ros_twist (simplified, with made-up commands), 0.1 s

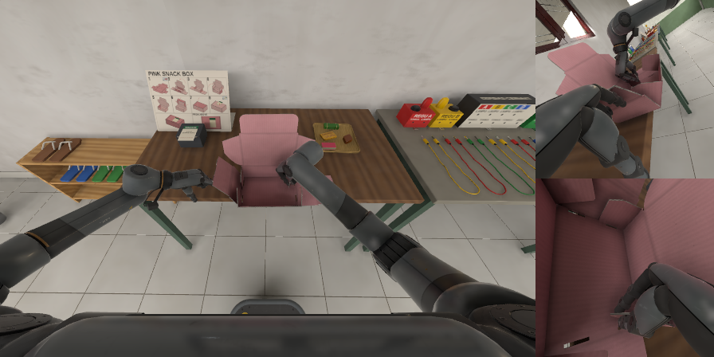R 594 -86 811, -1 -23 -97, 64 74 -18, 0, tips 9 33 123, 23 43 122, 6 45 64, -14 43 55. L 514 228 857, 14 -33 -93, -39 85 -36, 71, tips 17 13 122, 29 -105 124, 6 -43 75, -13 -40 67. Base. Head 0 52. Camera 121 1 1425, 62 0 -78, 0 -100 0

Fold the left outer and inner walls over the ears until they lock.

right_twist: {linear: {x: 0.000, y: 0.000, z: 0.000}, angular: {x: 0.00, y: 0.00, z: 0.00}}
right_gripper: {position: 0.000}
right_thumb: {thumb_x: 0.000, thumb_y: 0.000, thumb_z: 0.000}
right_index: {index_x: 0.000, index_y: 0.000, index_z: 0.000}
right_middle: {middle_x: 0.000, middle_y: 0.000, middle_z: 0.000}
right_ring: {ring_x: 0.000, ring_y: 0.000, ring_z: 0.000}
left_twist: {linear: {x: 0.019, y: -0.052, z: 0.046}, angular: {x: 0.30, y: 0.13, z: -0.01}}
left_gripper: {position: 0.071}
left_thumb: {thumb_x: 0.000, thumb_y: 0.000, thumb_z: 0.000}
left_index: {index_x: 0.000, index_y: 0.000, index_z: 0.000}
left_middle: {middle_x: 0.000, middle_y: 0.000, middle_z: 0.000}
left_ring: {ring_x: 0.000, ring_y: 0.000, ring_z: 0.000}
cmd_vel: {linear: {x: 0.000, y: 0.000}, angular: {z: 0.00}}
head: {pan: 0.00, tilt: 0.00}
